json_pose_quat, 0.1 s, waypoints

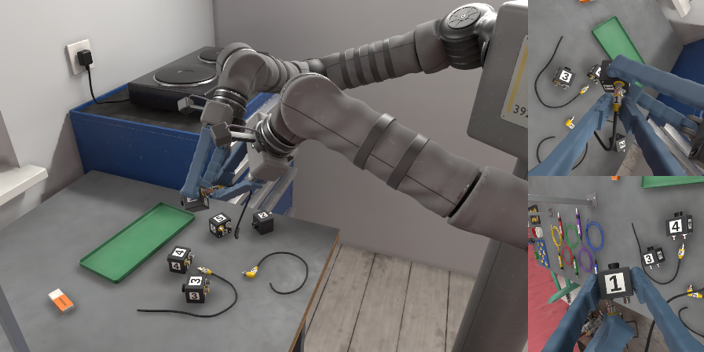R 672 -273 209, 58 36 -73, -52 -52 -68, 38. L 635 -240 224, 31 -57 -76, -34 -81 48, 9. Camera 885 348 628, -43 -75 -51, -87 50 -1
{"right": {"position": [0.672, -0.273, 0.209], "rotation": [0.308, -0.847, 0.380, -0.207], "gripper": 0.038}, "left": {"position": [0.635, -0.240, 0.224], "rotation": [0.282, 0.929, -0.120, 0.205], "gripper": 0.009}}

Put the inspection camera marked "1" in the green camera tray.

{"right": {"position": [0.670, -0.272, 0.210], "rotation": [0.307, -0.850, 0.375, -0.207], "gripper": 0.029}, "left": {"position": [0.638, -0.242, 0.223], "rotation": [0.282, 0.929, -0.119, 0.207], "gripper": 0.000}}
